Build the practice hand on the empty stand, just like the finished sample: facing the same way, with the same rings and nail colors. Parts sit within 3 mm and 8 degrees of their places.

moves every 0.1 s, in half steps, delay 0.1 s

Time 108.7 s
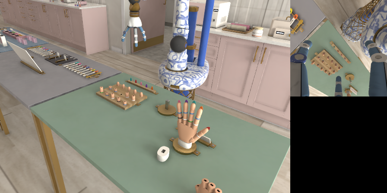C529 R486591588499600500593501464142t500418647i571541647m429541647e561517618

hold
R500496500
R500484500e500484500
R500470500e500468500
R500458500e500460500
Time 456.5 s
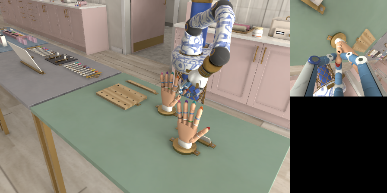C529 R550619471460584537439445557011t500486646i512507646m488507646e593536520

R496504500493510507500
R496506500490514511500
R496506500489516512500
R494508502491512508500
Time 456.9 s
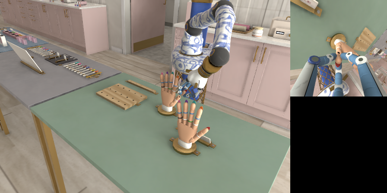C529 R549620471458584536447446565011t500486646i512507646m488507646e595537520

R495508503496506505500
R495506503
R497504502
R498504504
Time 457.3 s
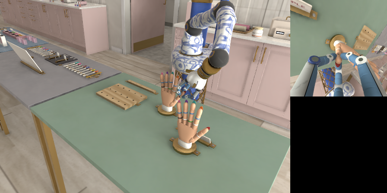C529 R548622472457583535452446569011t500486646i512507646m488507646e596537520

R498506504
R498506504502496499500
R498504504504492495500t501514493i479489487
R496506505506488494500
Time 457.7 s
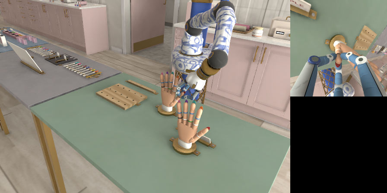C529 R547623472457583535449446567011t500486645i512507646m488507646e595537520

R500500500500500500500
R499500498498504501500
R497500499500500500500
hold
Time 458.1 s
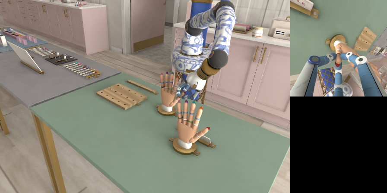C529 R547623472457584534448446566011t500486646i512507646m488506646e595537520

hold
hold
hold
Rt501515493i480489487m517491490
Rt501515493
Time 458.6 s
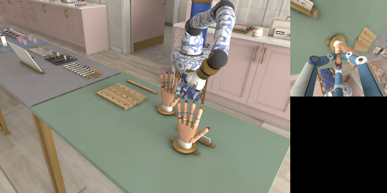C529 R547623472457583534448446566011t500486646i512507646m488506646e595537520

Rt501514493
R500498500t501514492
R500496500500502500500t501514492
R500496500497506499500t501514492
